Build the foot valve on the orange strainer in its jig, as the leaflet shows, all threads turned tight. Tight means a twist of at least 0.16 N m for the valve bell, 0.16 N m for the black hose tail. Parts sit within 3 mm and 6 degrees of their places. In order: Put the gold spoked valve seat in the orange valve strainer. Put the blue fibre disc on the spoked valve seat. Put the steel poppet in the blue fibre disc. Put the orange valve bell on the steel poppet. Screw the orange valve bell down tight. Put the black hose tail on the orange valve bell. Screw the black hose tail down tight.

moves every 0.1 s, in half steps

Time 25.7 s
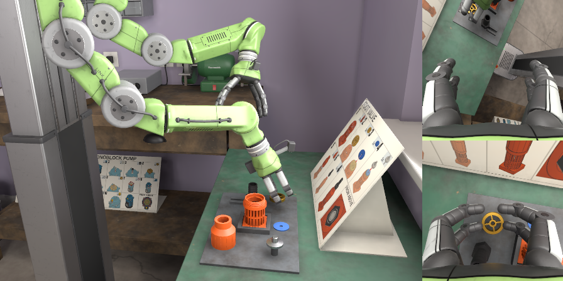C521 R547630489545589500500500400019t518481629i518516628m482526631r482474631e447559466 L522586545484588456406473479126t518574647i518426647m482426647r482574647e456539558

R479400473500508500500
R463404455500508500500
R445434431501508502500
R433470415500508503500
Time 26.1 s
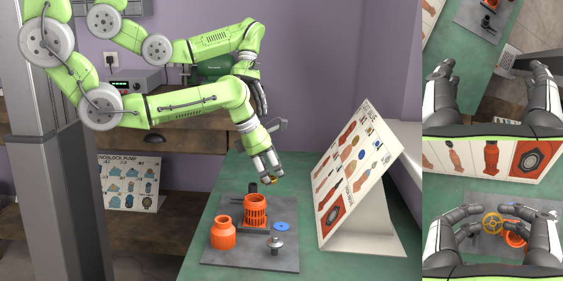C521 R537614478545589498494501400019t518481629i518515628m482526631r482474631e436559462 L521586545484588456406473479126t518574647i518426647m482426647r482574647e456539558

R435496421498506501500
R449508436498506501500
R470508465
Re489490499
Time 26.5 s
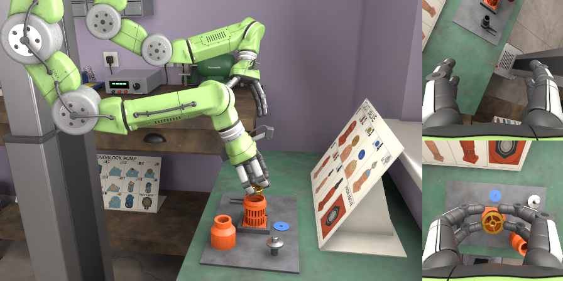C521 R529615467544590497491501400019t518481629i518515628m482526631r482474631e425559459 L521586545484588456406473479126t518574647i518426647m482426647r482574647e456539558

R499500498
hold
R497498500
R497500500
R499506498499500506500
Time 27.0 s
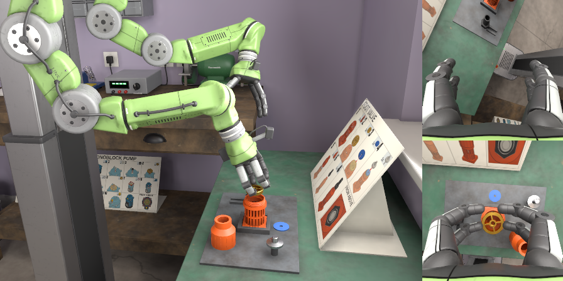C521 R529615467544590496491500400019t518481629i518515628m482526631r482474631e425559459 L522586545484588456406473479126t518574647i518426647m482426647r482574647e456539558

R499512498500500513500
R502512499502500516500
R500512500502500516500
R500510500500500510500
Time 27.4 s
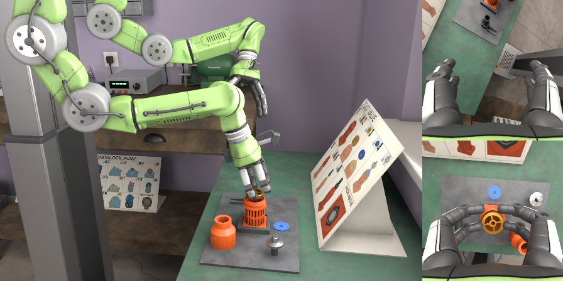C521 R529618466536593497491500400019t518481629i518515628m482526631r482474631e431558459 L522586545484588456406473479126t518574647i518426647m482426647r482574647e456539558

R500508500
R497506500
R500500500
R500500500500500493500
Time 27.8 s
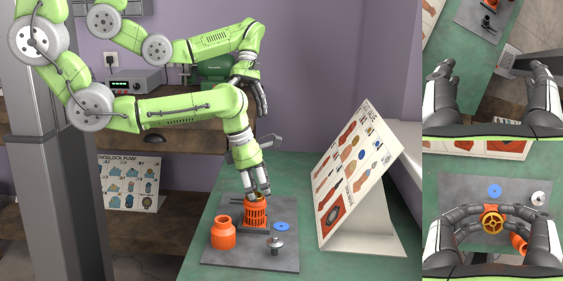C521 R529620467533594497491500400019t518481629i518515628m482526631r482474631e432558459 L521586545484588456406473479126t518574647i518426647m482426647r482574647e456539558

R497500500499500486500
R493502500499500486500
R493500500499500488500
R494500499500500493500 L497498500
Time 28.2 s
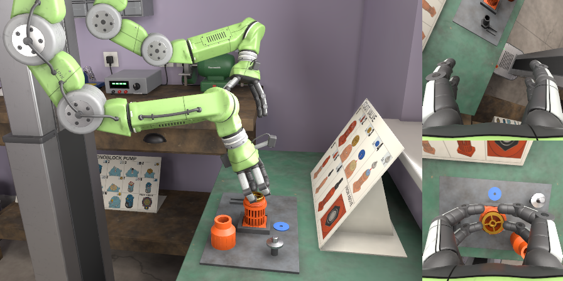C521 R529620467541591496491500400019t518481629i518515628m482526631r482474631e426559459 L522586545484588456406473479126t518574647i518426647m482426647r482574647e456539558

hold
hold
R500498500
Rr500510496
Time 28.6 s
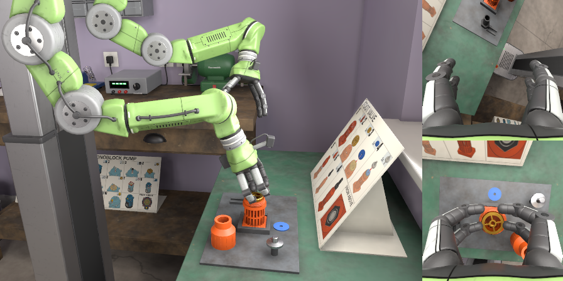C521 R529620467542590496491500400019t518481629i518515628m482526631r482474631e426559459 L522586545484588456406473479126t518574647i518426647m482426647r482574647e456539558

Rt500497501i500504502m500494498r500506498
Rt500491503i500512504m500502500r500499501
Rt500487504i500517505m500507501r500493502
Ri500514503m500509501r500492501
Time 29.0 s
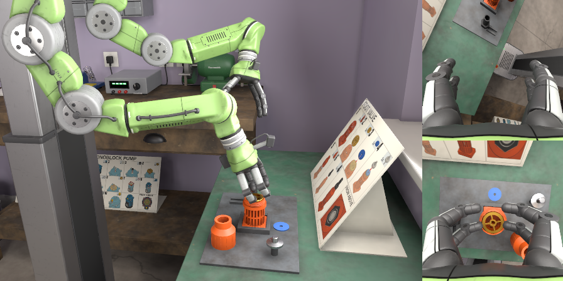C521 R529620467542590496491500400036t518473632i518525631m482527632r482473632e426559459 L521586545484588456406473479126t518574647i518426647m482426647r482574647e456539558

Rt500494501m500507501r500493501
Rr500497500
Rm500501500
R499494498
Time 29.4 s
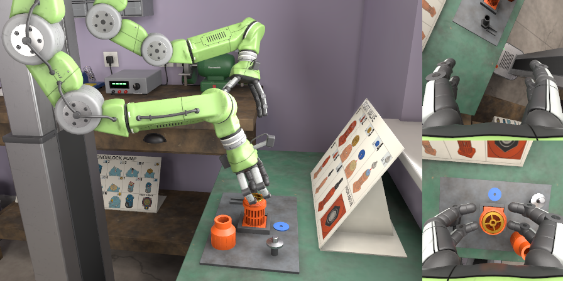C521 R529620467542590496491500400050t518467633i518533632m482534632r482467632e426559459 L522586545484588456406473479126t518574647i518426647m482426647r482574647e456539558

R502464499
R510440497
R547462492500496507500
R583504487501494512500
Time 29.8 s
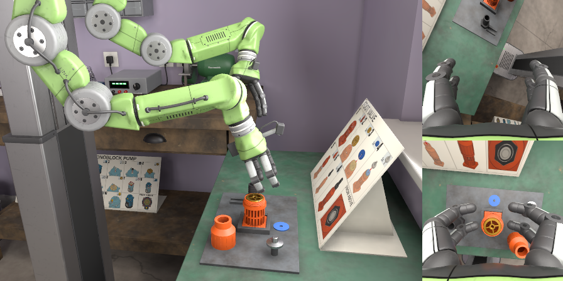C521 R536612465540592497493500400050t518467633i518533632m482534632r482467632e431558459 L521585545484588456406473479126t518574647i518426647m482426647r482574647e456539558

R581552488501494514500
R552588493501492514500
R522594496501492512500
R503578498500496507500
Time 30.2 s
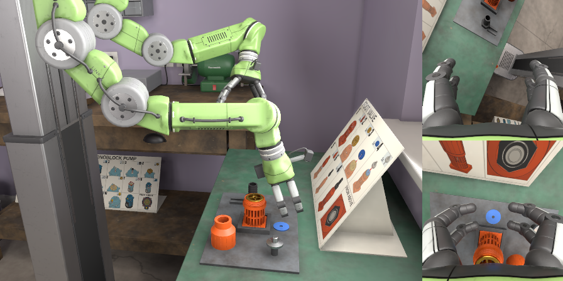C521 R547630464530595499498500400050t518467633i518533632m482534632r482467632e450556460 L522586545484588456406473479126t518574647i518426647m482426647r482574647e456539558

R494544499500498503500
R494514499
hold
R498500501
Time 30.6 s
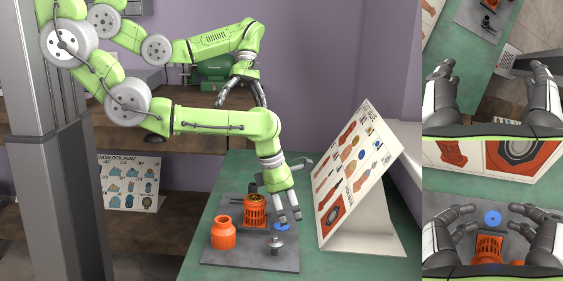C521 R546634464529596499499500400050t518467633i518533632m482534632r482467632e453556460 L521586545484588456406473479126t518574647i518426647m482426647r482574647e456539558

hold
hold
hold
R498500501
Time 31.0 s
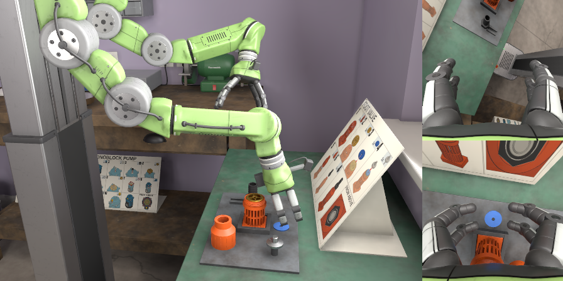C521 R546634464529596499499500400050t518467633i518533632m482534632r482467632e453556460 L522586545484588456406473479126t518574647i518426647m482426647r482574647e456539558

hold
hold
hold
R498516497500502500500t500502499i500498499m500498499r500502499
R496532495500504500500t500505498i500493498m500493498r500507498
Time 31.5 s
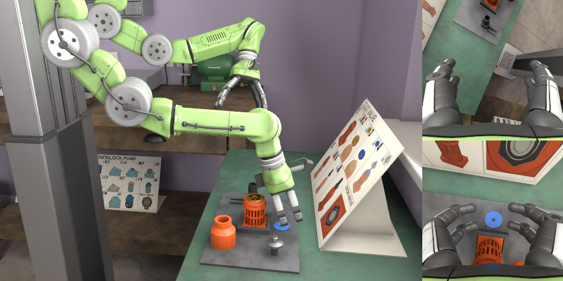C521 R546635464530596499498500400050t518467633i518533632m482534632r482467632e453556460 L521586545484588456406473479126t518574647i518426647m482426647r482574647e456539558

R498534497t500502499i500497499m500497499r500503499
R499524498t500504498i500493498m500493498r500507498
R497514500t500498500i500503500m500502500r500498500
R497502500t500498500r500497500
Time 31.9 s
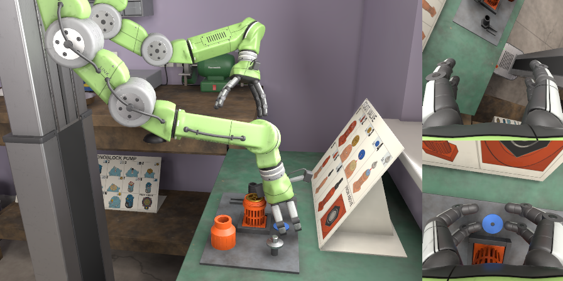C521 R546642464529596499497500400040t518471630i518527630m482528630r482473630e455556460 L522586545484588456406473479126t518574647i518426647m482426647r482574647e456539558

Rm500504500
Ri500502500
hold
hold
Rt500505500i500494500m500494500r500506500
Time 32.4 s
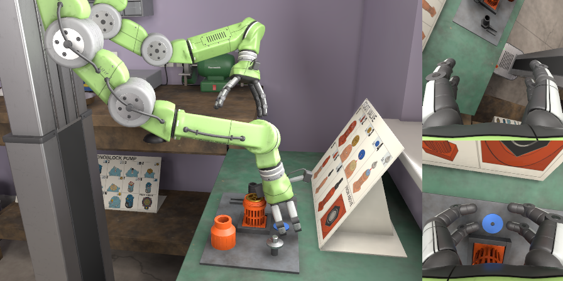C521 R546641464529596499497500400047t518468631i518531631m482531630r482469631e455556460 L522586545484588456406473479126t518574647i518426647m482426647r482574647e456539558

Rt500510500i500488500m500489500r500511500
Rt500511500i500488500m500488500r500512500
Rt500501499i500499499m500499499r500501499
Rt500501499i500498498m500497498r500503498
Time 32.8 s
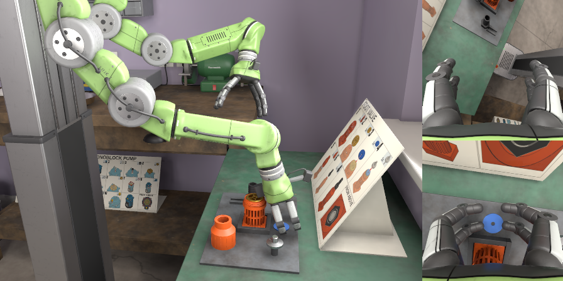C521 R546641464529596499497500400029t518477630i518522630m482524631r482476631e455556460 L521586545484588456406473479126t518574647i518426647m482426647r482574647e456539558

Rt500502498i500496497m500493496r500507496
Rt500504498i500494497
Rt500504499i500494498m500491497r500509497
hold
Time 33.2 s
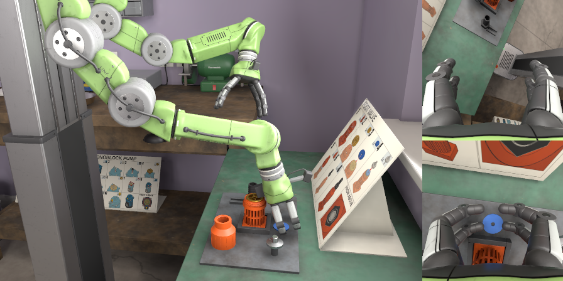C521 R546641464529596499497500400019t518481629i518516627m482524630r482476630e455556460 L522586545484588456406473479126t518574647i518426647m482426647r482574647e456539558

hold
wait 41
R497496500
R497494500
R500492500
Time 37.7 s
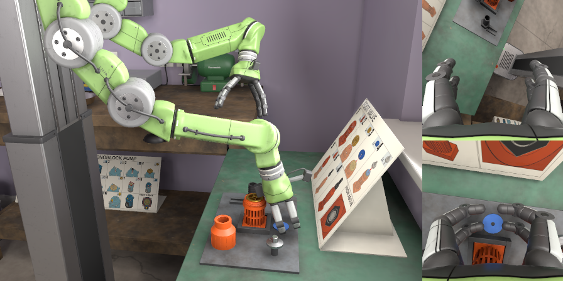C521 R546641464529596499497500400017t518482629i518515627m482524630r482476631e454556460 L522586545484588456406473479126t518574647i518426647m482426647r482574647e456539558

R500486500
R500480500
R499484498
hold
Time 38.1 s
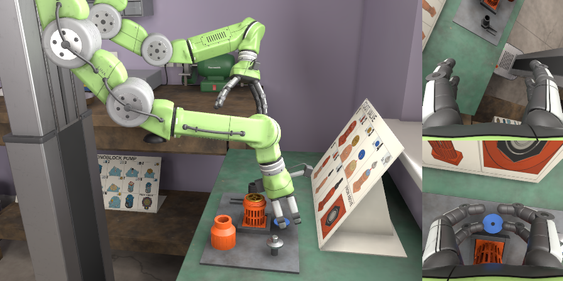C521 R546638464529596499497500400017t518482629i518515627m482524630r482476631e454556460 L522586545484588456406473479126t518574647i518426647m482426647r482574647e456539558

R497498500
hold
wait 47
R497458500500502500500
R494416499
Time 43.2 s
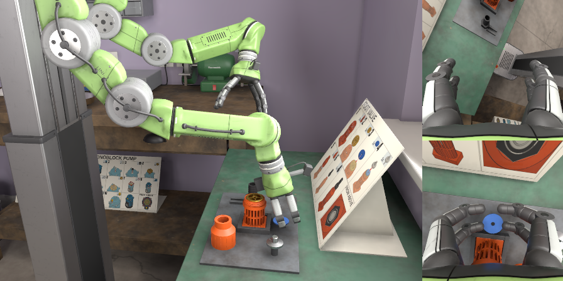C521 R546635464529596499496500400017t518482629i518515627m482524630r482476631e453556460 L522586545484588456406473479126t518574647i518426647m482426647r482574647e456539558

R487394503501504502500
R474392505501504502500
R447414510500504500500
R423452514501504502500
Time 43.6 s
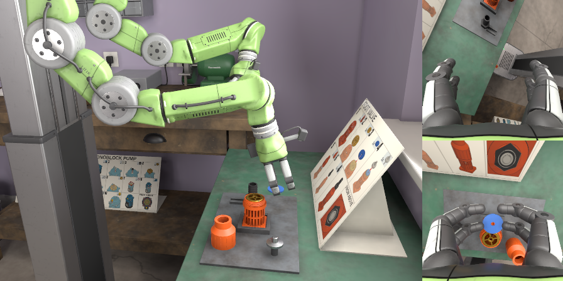C521 R540613465530595498494500400017t518482629i518515627m482524630r482476631e444555460 L522586545484588456406473479126t518574647i518426647m482426647r482574647e456539558

R430504511500504503500
R453540508500504503500
R475534504
R493512500
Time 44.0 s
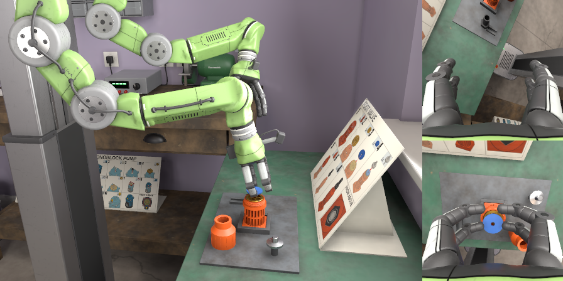C521 R529617467529596498491500400017t518482629i518515627m482524630r482476631e435557460 L521586545484588456406473479126t518574647i518426647m482426647r482574647e456539558

hold
hold
hold
hold
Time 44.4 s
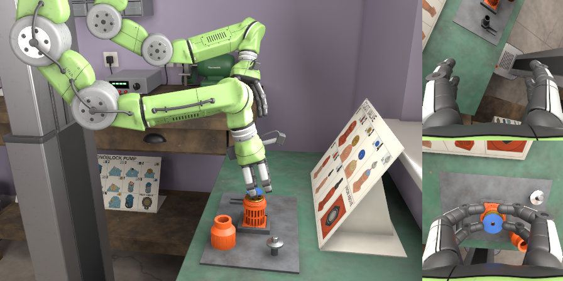C521 R529617467528596498491500400017t518482629i518515627m482524630r482476631e435557460 L522586545484588456406473479126t518574647i518426647m482426647r482574647e456539558

R494498499
hold
hold
hold
hold
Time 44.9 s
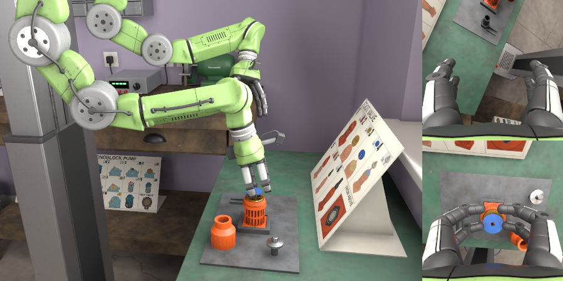C521 R529617467528596498491500400017t518482629i518515627m482524630r482476631e434557460 L522586545484588456406473479126t518574647i518426647m482426647r482574647e456539558

hold
hold
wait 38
R500504500
R502512499
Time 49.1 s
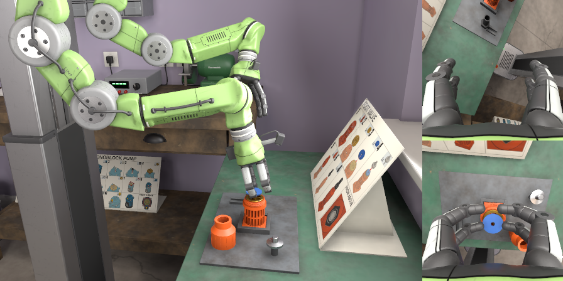C521 R529617467528596498491500400017t518482629i518515627m482524630r482476631e434557460 L522586545484588456406473479126t518574647i518426647m482426647r482574647e456539558

R502514499
R502512499499500498500
R500508500
hold
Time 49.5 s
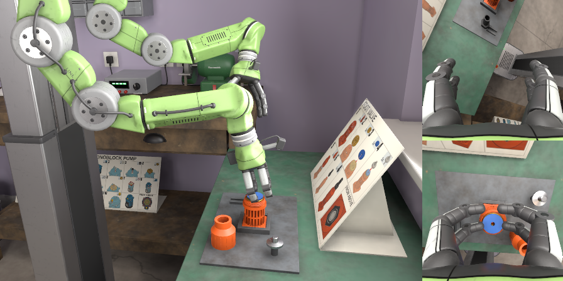C521 R530621467529596497491500400017t518482629i518515627m482524630r482476631e435558460 L522586545484588456406473479126t518574647i518426647m482426647r482574647e456539558

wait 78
Ri500501501m500492497
Rt500496501i500505502m500496498r500504498
Rt500490502i500512503m500503500r500496500
Rt500487503i500515503m500507500r500492500
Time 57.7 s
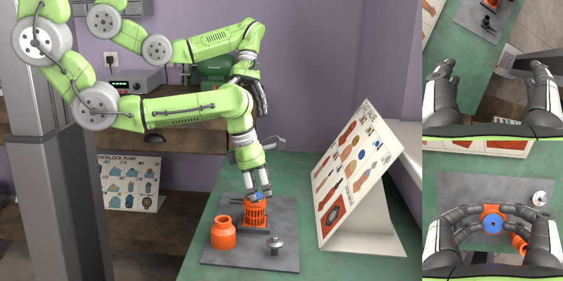C521 R530621467529596497491500400026t518478630i518519629m482524630r482476630e435558460 L522586545484588456406473479126t518574647i518426647m482426647r482574647e456539558

Rm500508500r500492500
hold
R499490498t500499500i500503500r500498500
R499464496500502500500t500500499
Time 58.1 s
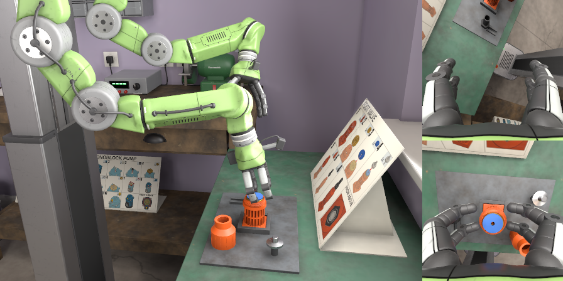C521 R530620467529596497491500400046t518468632i518531631m482532630r482469630e435558460 L522586545484588456406473479126t518574647i518426647m482426647r482574647e456539558

R503450480500506497500
R510462447501512494500
R517484417500518493500
R523496405498520491500
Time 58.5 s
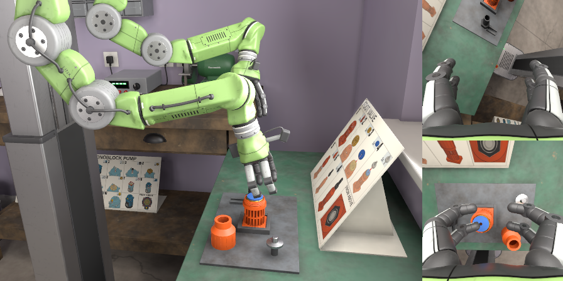C521 R532612456532595495483501402047t518468631i518531631m482532630r482469630e435557458 L521586545484588456406473479126t518574647i518426647m482426647r482574647e456539558

R522508407497522490500
R520528414496524488500
R514546429494524489500
R507556457496520491500
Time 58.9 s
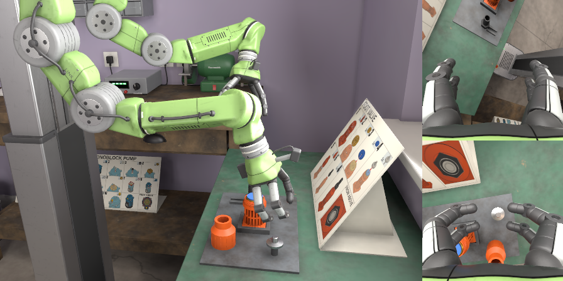C521 R537618437537592487466501406047t518468631i518531631m482532630r482469630e437558456 L522586545484588456406473479126t518574647i518426647m482426647r482574647e456539558

R503552480497514492500
R499530496
R498508501499502498500
hold
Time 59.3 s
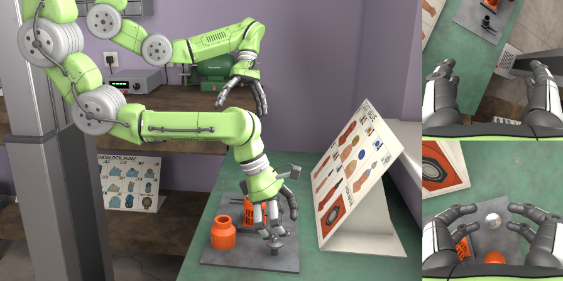C521 R538625434539591484460501408047t518468631i518531631m482532630r482469630e437559456 L522586545484588456406473479126t518574647i518426647m482426647r482574647e456539558

hold
hold
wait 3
R498506501t500503499i500496500m500496500r500504500
R497512500499500498500t500509499i500490500m500491500r500509500
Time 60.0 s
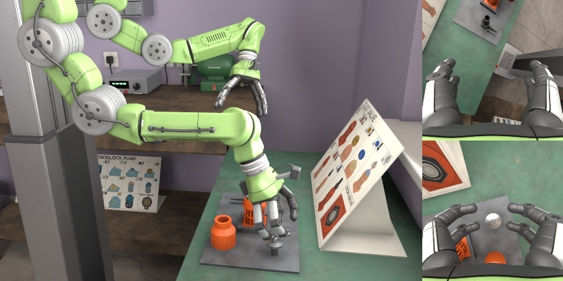C521 R538626434539591483460501408046t518469631i518531631m482531630r482469630e437559456 L522586545484588456406473479126t518574647i518426647m482426647r482574647e456539558

R499514498t500501500i500498499m500498500r500502500
R499514498t500506498i500490496m500490497r500510497
R500514500t500503500i500496500m500497500r500503500
R498514501m500496501r500504501
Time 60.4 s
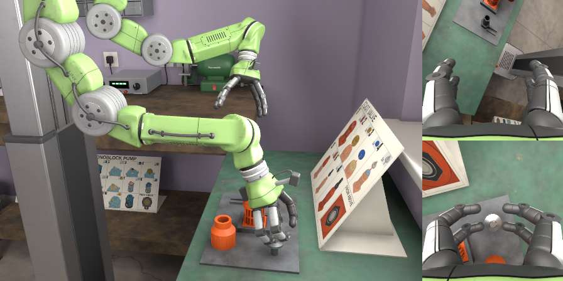C521 R538629434540590483460500408030t518476629i518522629m482523629r482478629e437560456 L521586545484588456406473479126t518574647i518426647m482426647r482574647e456539558

R497512500t500502501i500499502m500498502r500502502
R497510500t500503501
R497506500t500501499i500495498m500495498r500505498
R498504501t500507496i500486493m500486493r500514493
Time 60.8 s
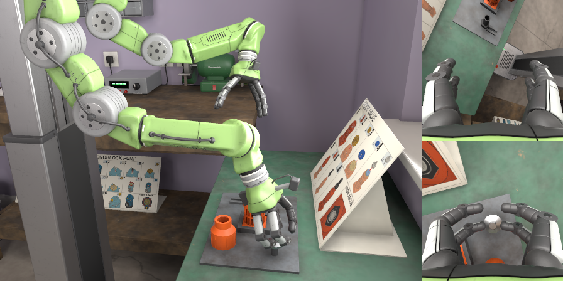C521 R537632434540590483460500408025t518479631i518520630m482520630r482480631e438560456 L522586545484588456406473479126t518574647i518426647m482426647r482574647e456539558

R500502500t500501499i500498499m500497499r500503499
Rt500500501i500504502m500504502r500496502
Rm500508504r500492504
Rm500505502
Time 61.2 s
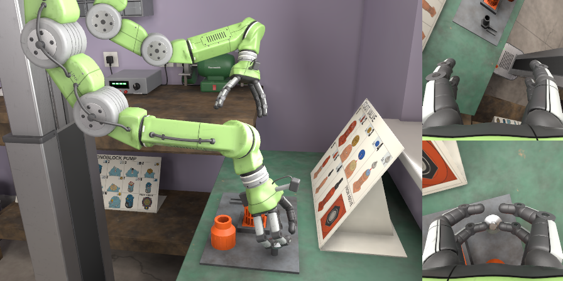C521 R538632434540590483460500408021t518480630i518518629m482518629r482483630e438560456 L521586545484588456406473479126t518574647i518426647m482426647r482574647e456539558

Rt500503501i500498501m500498501r500503501
Rt500507501i500496501m500495500r500505500
Rt500506500i500495500m500495500r500506499
Rt500504500i500495500m500495500r500506500
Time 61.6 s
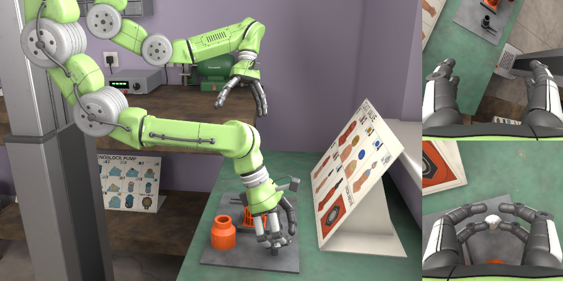C521 R538632434540590483460500408015t518485631i518516631m482517631r482484631e438560456 L522586545484588456406473479126t518574647i518426647m482426647r482574647e456539558

Rt500503500i500495500m500495500r500505500
Rt500502500i500495500m500495500r500505500
Rt500503500i500495500m500500499r500500499
R497500500t500504500i500495500m500500499r500500499
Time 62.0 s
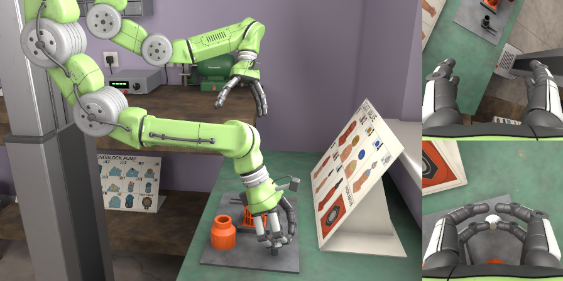C521 R538632434540590483460500408007t518488631i518511631m482514631r482487632e438560456 L521586545484588456406473479126t518574647i518426647m482426647r482574647e456539558

Ri500495500
Rt500504500i500495500
Rt500504500
Rt500504500
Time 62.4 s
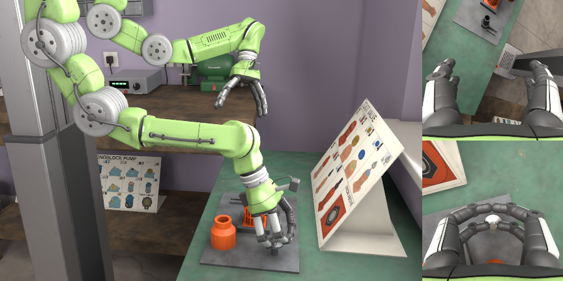C521 R538632434540590483460500408000t518492631i518506631m482515631r482486631e438560456 L522586545484588456406473479126t518574647i518426647m482426647r482574647e456539558

Rt500501498i500497497m500496498r500504498
R497496500
R498492501t500501497i500495497m500495498r500505498
R500484500t500502499
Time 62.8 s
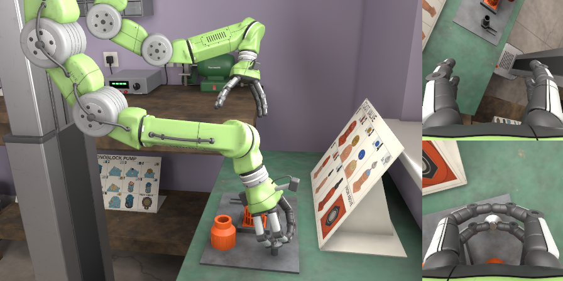C521 R537632434540590483460500408000t518493630i518505630m482514630r482487630e438560456 L522586545484588456406473479126t518574647i518426647m482426647r482574647e456539558

R499478498m500496499
R497472500
R497464502
R498442507498498501500
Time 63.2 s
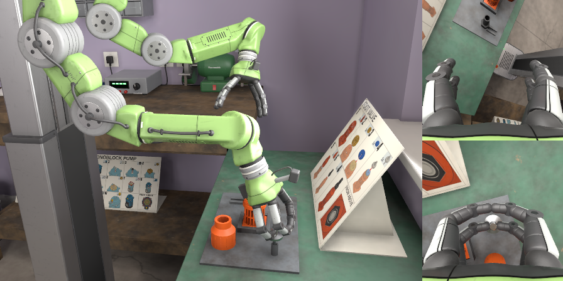C521 R537626434540590483460500408000t518493631i518505630m482514631r482487631e437559456 L522586545484588456406473479126t518574647i518426647m482426647r482574647e456539558

R495424516498494501500
R488418544500490500500t500501499i500497498
R479430574501488502500
R473458596501488502500
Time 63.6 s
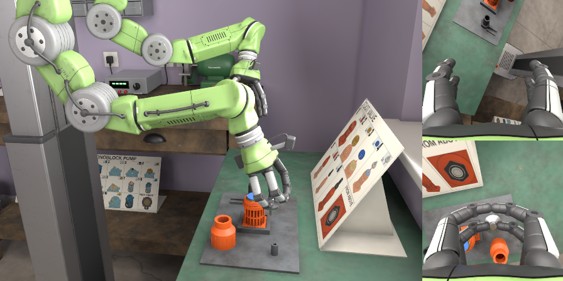C521 R536611441541590485465500406000t518492631i518505630m482514631r482487631e433558458 L522586545484588456406473479126t518574647i518426647m482426647r482574647e456539558

R471484607500488500500
R473504596501490502500
R479512574501492502500
R487510543
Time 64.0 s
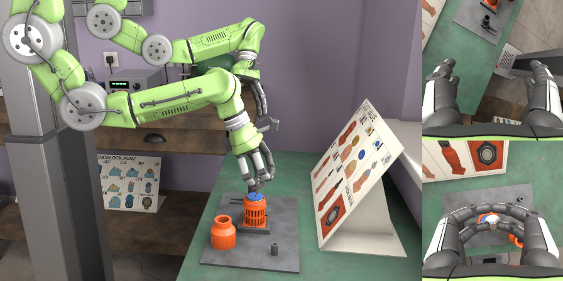C521 R530609464541590488473499404000t518492630i518505630m482514631r482487631e428558459 L521586545484588456406473479126t518574647i518426647m482426647r482574647e456539558

hold
hold
hold
R497510500i500498499
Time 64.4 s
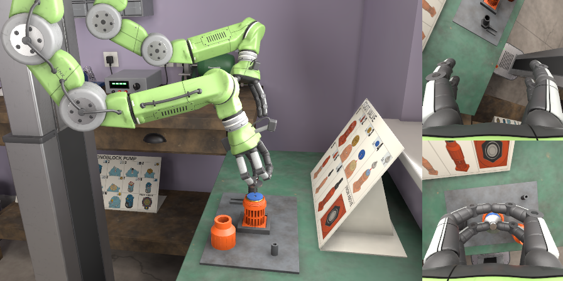C521 R530610466541590488474500404000t518492630i518505630m482514631r482487631e428558459 L522586545484588456406473479126t518574647i518426647m482426647r482574647e456539558

R497522500
R497526500
R499524498
R499522498
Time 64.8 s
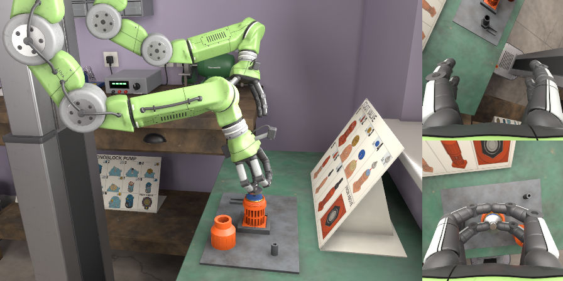C521 R530615466541591488474500404000t518492630i518505630m482514631r482487631e428559459 L522586545484588456406473479126t518574647i518426647m482426647r482574647e456539558

R497518500
R497510500
Rt500501499
Rm500496498
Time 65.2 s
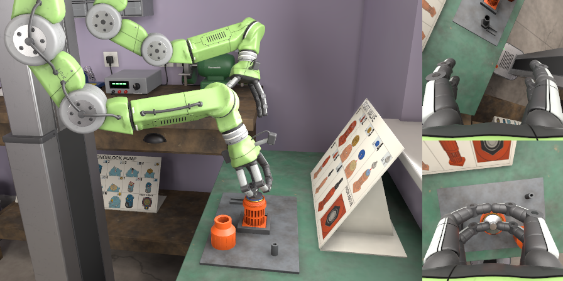C521 R530618466541590488474500404000t518492630i518505630m482514631r482487631e428559459 L521586545484588456406473479126t518574647i518426647m482426647r482574647e456539558

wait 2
Rt500497500i500504500m500500499r500500499
Rt500488501i500514501m500506500r500493500
Rt500483501i500520501m500511500r500488500
Ri500517500m500510500r500489500
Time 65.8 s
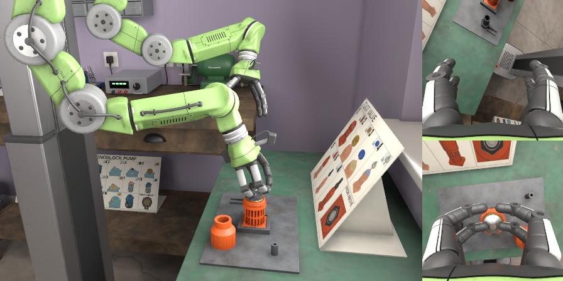C521 R529618466541590489474500404018t518481631i518516631m482518631r482482631e428559459 L522586545484588456406473479126t518574647i518426647m482426647r482574647e456539558

hold
Rt500498499
Ri500501500
hold
hold
